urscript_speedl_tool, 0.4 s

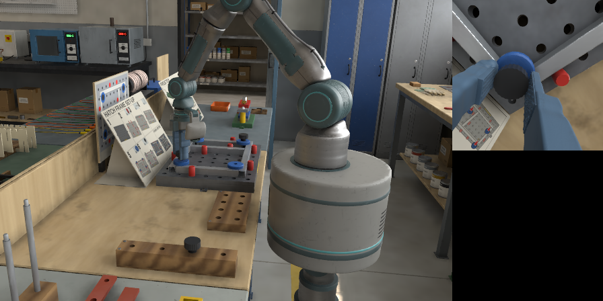R -142 497 1470, 1 100 0, 50 0 -86, 39. Base. Camera 598, 1 31 95, 100 -2 0

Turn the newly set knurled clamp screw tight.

speedl(in_tool([-0.037, -0.018, 0.001, -0.01, 0.01, 2.22]), a=5)
rq_move(177)
set_base([0.000, 0.000, 0.000])
